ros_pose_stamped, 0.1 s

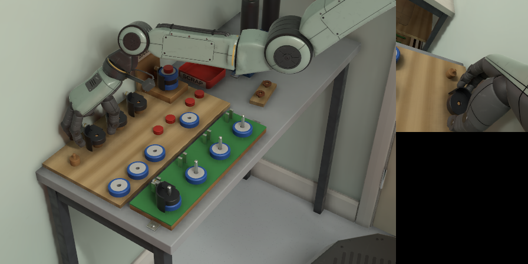R 788 137 50, 4 -5 -100, 74 67 -1, 58, tips 19 18 149, 31 95 150, 8 95 150, -13 48 80. Base. Camera 195 1219 1071, 23 -73 -64, -96 -29 0
pose: {position: {x: 0.7877, y: 0.1367, z: 0.0504}, orientation: {x: 0.405, y: 0.913, z: -0.016, w: 0.030}}
gripper: {position: 0.0581}
thumb: {thumb_x: 0.0194, thumb_y: 0.0177, thumb_z: 0.1487}
index: {index_x: 0.0307, index_y: 0.0947, index_z: 0.1500}
middle: {middle_x: 0.0079, middle_y: 0.0951, middle_z: 0.1500}
ring: {ring_x: -0.0132, ring_y: 0.0485, ring_z: 0.0797}
base: {forward: 0.0000, left: 0.0000, turn_left: 0.000}

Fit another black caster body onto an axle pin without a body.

pose: {position: {x: 0.7878, y: 0.1368, z: 0.0472}, orientation: {x: 0.406, y: 0.913, z: -0.015, w: 0.031}}
gripper: {position: 0.0503}
thumb: {thumb_x: 0.0194, thumb_y: 0.0227, thumb_z: 0.1487}
index: {index_x: 0.0307, index_y: 0.0897, index_z: 0.1500}
middle: {middle_x: 0.0080, middle_y: 0.0901, middle_z: 0.1500}
ring: {ring_x: -0.0132, ring_y: 0.0485, ring_z: 0.0798}
base: {forward: 0.0000, left: 0.0000, turn_left: 0.001}
